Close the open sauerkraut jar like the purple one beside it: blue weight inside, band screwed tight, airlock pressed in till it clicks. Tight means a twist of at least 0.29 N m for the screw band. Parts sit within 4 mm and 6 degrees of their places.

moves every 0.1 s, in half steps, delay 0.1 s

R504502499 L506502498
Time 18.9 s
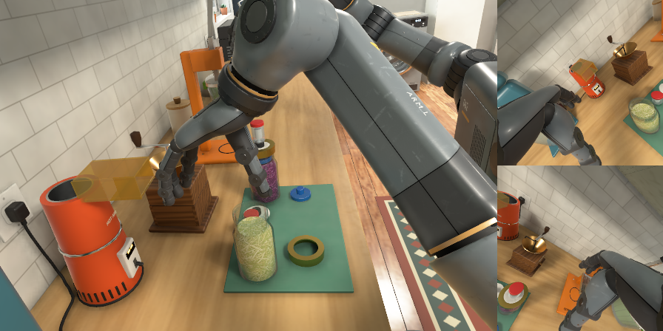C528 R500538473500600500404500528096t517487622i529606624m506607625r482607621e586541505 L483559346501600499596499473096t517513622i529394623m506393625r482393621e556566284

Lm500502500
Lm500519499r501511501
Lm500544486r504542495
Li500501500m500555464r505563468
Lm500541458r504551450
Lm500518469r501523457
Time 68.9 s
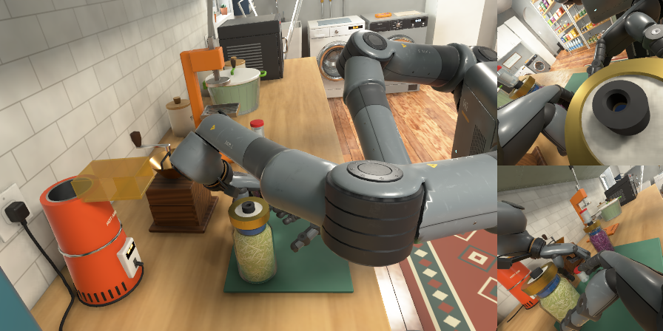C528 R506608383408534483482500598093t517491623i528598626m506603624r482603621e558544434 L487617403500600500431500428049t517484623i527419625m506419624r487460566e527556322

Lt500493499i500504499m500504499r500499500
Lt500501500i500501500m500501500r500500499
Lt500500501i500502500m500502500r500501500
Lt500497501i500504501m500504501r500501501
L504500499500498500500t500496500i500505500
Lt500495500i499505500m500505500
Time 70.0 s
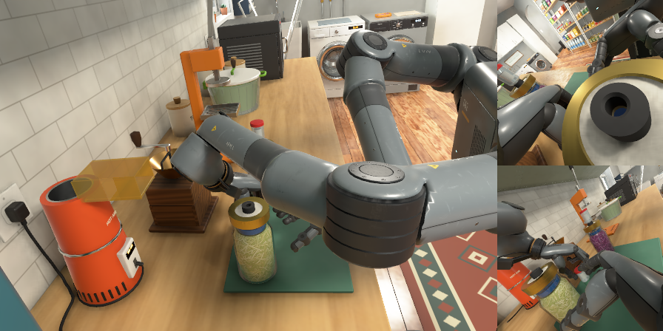C528 R506608383408534483482500598093t517491623i528598626m506603624r482603621e558544434 L487617403500600500433501426027t517476624i525432625m506432625r487460567e528556321

Lt503472491i499512496m500511495r500500497
Lt505457480i498519492m500518491
Lt506455478i498522491m500520490r500500497
L504500500t507455477i498524490m500522489r500500497
Lt507456478m500523489r500500497
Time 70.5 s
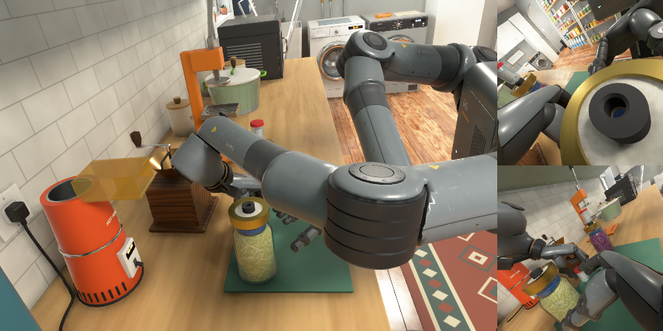C528 R506608383408534483482500598093t517491623i528598626m506603624r482603621e558544434 L487617403501600500434501425022t516472623i525434625m506433624r487460564e528556321

Lr500500497
L504500500r500500497
Le495500519
Lr500499498
hold
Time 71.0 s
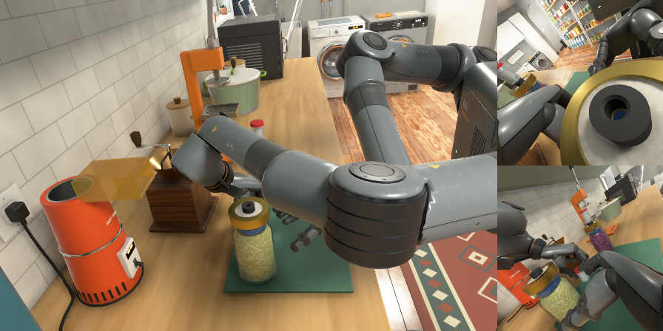C528 R506608383408534483482500598093t517491623i528598626m506603624r482603621e558544434 L487617403501600500434501425022t516473623i525435625m506433624r487460559e528555321

L504500500
Lr500499499
L504484500
L504458500
R504500500 L504430499500498500500t508456477r500499499
L505410496500496500500e501472515
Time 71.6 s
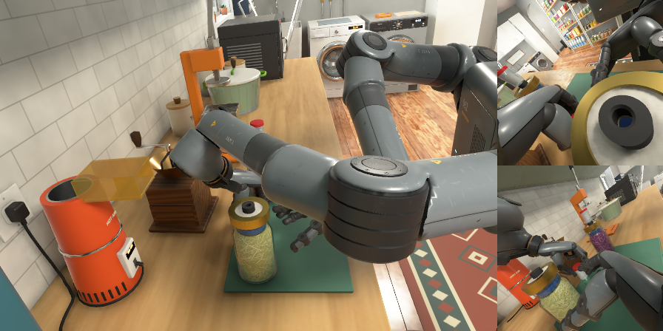C528 R506608383408534483482500598093t517491623i528598626m506603624r482603621e558544434 L487613403501600500434501425022t515472623i525435625m506433624r487458557e528553321

L505396492500494500500e503466514
L504394483500494500500e504468511
R494504496500502500500 L503398473500494500500e507470508
R477508492500506500500 L503400463500494500500
R463512488500508500500e491536499 L506414444500494500500
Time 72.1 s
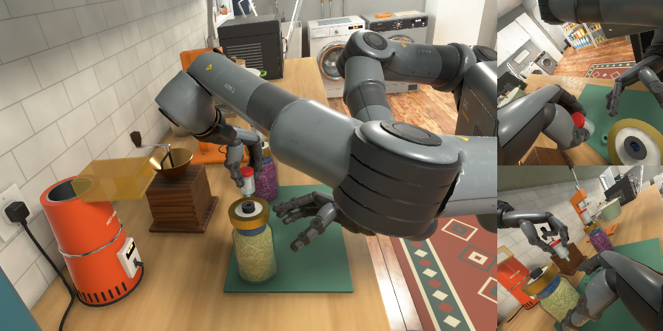C528 R505608383407534483482500598093t517491623i528598626m506603624r482603621e558544433 L487586400500600500438501422022t516472623i525434625m506433624r486457557e532543318

R457514489500506500500e489542500 L506434422500494500500
R455518489e489546504 L507464418500494500500
R454518492e488550509 L507498429500496500500
R459518494e491544510 L505516451499498498500
R467514498e493536505 L503514480
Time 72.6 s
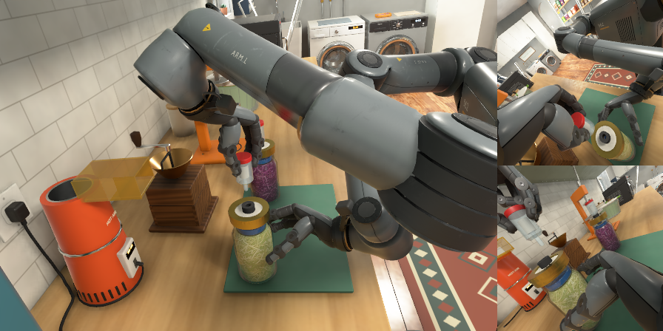C528 R493612380407534488487500599093t517491623i528598626m506603624r482603621e556554432 L488572381500600501442501419022t516472623i525434625m506433624r486457557e540540307

R480508499e495526504
Ri500504499 Lt509456478
Ri501505498
hold
Ri500502499
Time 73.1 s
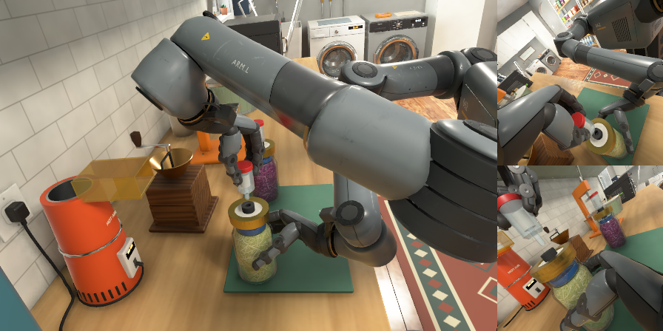C528 R488614380407534487487500599095t517491623i529601625m506603624r482603621e555559433 L488573379501600500442501418022t517472623i525434625m506433624r486457557e541540306

hold
Rt500505500m500497500r500497500
Rt500507500m500494500r500495500
R501502497500498500500t500507500e496516512
Rt500506500m500494500r500495500
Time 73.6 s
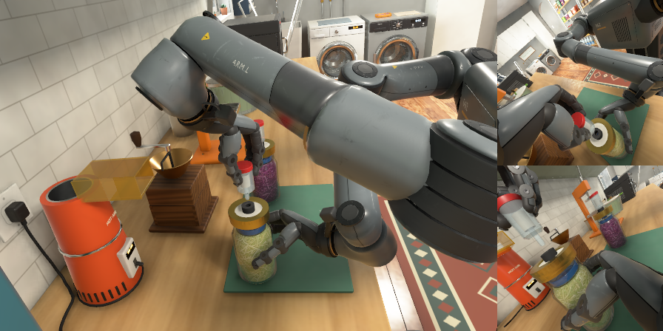C528 R488614380407534487487500599088t517496623i528600625m506600624r483600621e555559433 L488573379501600500442501418022t517472623i525434625m506433624r486457557e541540306

R503502501500498500500t500507500m500494500r500495500
R503500501500496500500t500502500m500494500r500495500
Rm500495500r500495500
R503502501500496500500t500508501i500499500m500499500r500498500
Rt501522500i500493502m500496500e501494502
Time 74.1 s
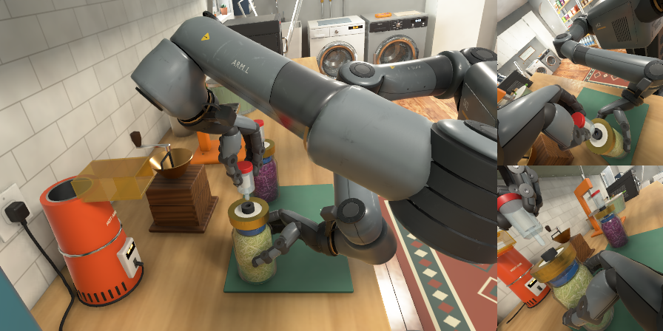C528 R488614380407535485484500599081t517499623i528600625m506593624r483593621e555559435 L488573379501600500442501418022t517472623i525434625m506433624r486457557e541540306

Rt501534498i499487503m500492500
Rt502537496i499485502m500490499
Rr500495500
hold
Rm500488500r500494500 L502504499
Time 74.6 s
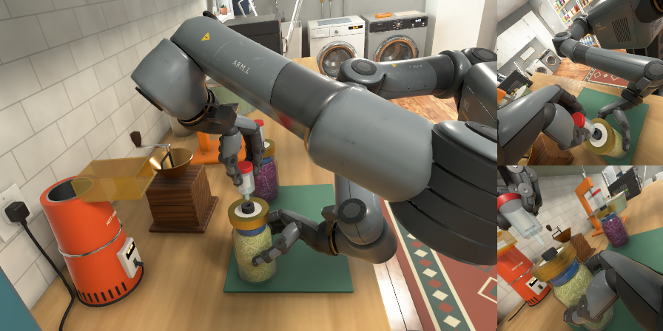C528 R488614380408535483482500598075t517503624i528596626m506593624r483593621e555558434 L488573378501600500442501418022t517472623i525434625m506433624r486457557e541540306

Ri500489502 L501510497
L500518496
L500524496
L501522497
L502514499
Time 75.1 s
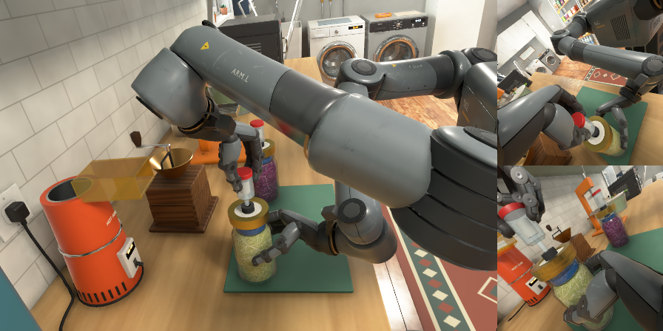C528 R488614380408535483482500598075t517503624i528597626m506593624r483592621e555558434 L488576378501600500442501418022t517472623i525434625m506433624r486457557e541542305

hold
Ri500488502m500489499r500496501 L504502499
hold
hold
L502510499
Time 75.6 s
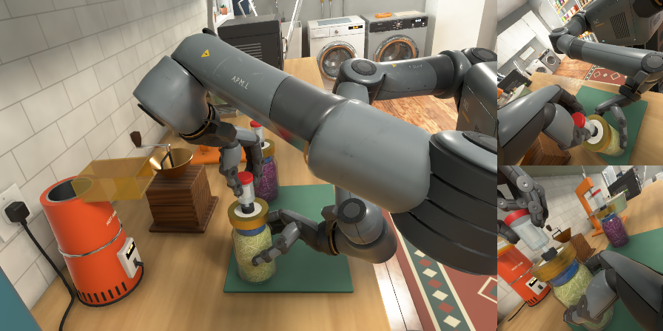C528 R488614380408535483482500598075t517503624i528597626m506593624r483592621e555558434 L488578378501600501442501418022t517472623i525434625m506433624r486457557e541542305

L502520499
L502526499
L504526499
L504534499
L502540499t506456477m500522490
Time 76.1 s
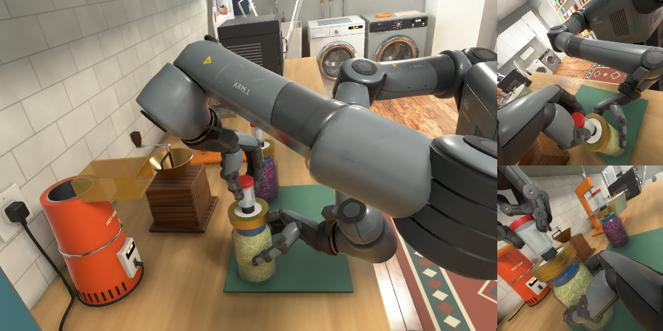C528 R488614380408535483482500598075t517503624i528597626m506593624r483592621e555558434 L488580378500600501442501418022t517473623i525435625m506434624r486457557e541543304

L499540498
hold
hold
L499526498
L499512498
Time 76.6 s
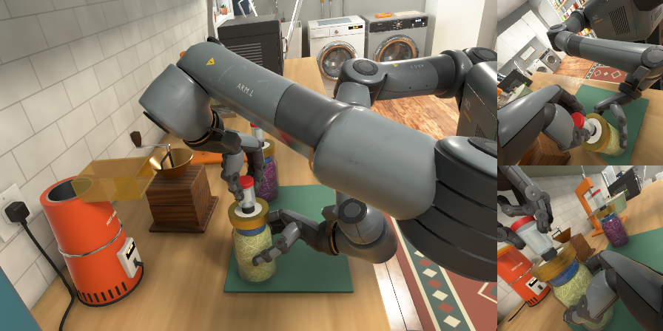C528 R488614380408534484483500598075t517503624i528597626m506593624r483592621e555558434 L488581378499600502443501418022t516473623i525435624m506434624r486457557e541543304

L499502498
L501496497e486496520
L501494497
hold
hold
